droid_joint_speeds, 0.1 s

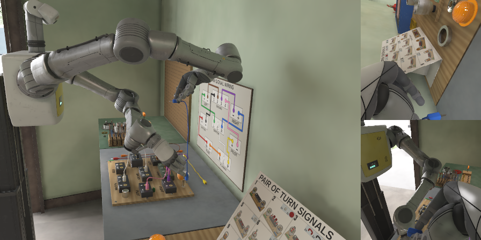R joints 104 61 -123 60 -15 107 98, 567 -314 470, -58 -10 -81, -17 99 0, 1, tips 16 37 134, 17 61 136, 7 48 68, -11 46 60. L joints 70 -2 -91 78 9 -53 26, 589 -313 173, 70 6 -71, -10 99 -2, 14, tips 15 -29 134, 16 -72 136, 7 -47 80, -11 -44 71. Torso joints 885. Base. Camera 280 -1316 680, 28 92 -27, 96 -28 3

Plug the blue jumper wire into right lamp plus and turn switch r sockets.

[0.01, 0.00, 0.00, 0.00, 0.00, 0.01, 0.01, 1.00, 0.000, 0.000, 0.000, 0.000, 0.000, 0.000, 0.000, 0.000, 0.000, 0.000, 0.000, 0.000, 0.18, 0.00, -0.26, -0.19, 0.04, 0.24, 0.31, 0.87, 0.004, -0.011, -0.002, 0.001, 0.011, 0.000, 0.000, 0.000, 0.000, 0.000, 0.000, 0.000, -0.007, 0.000, 0.000, 0.00]
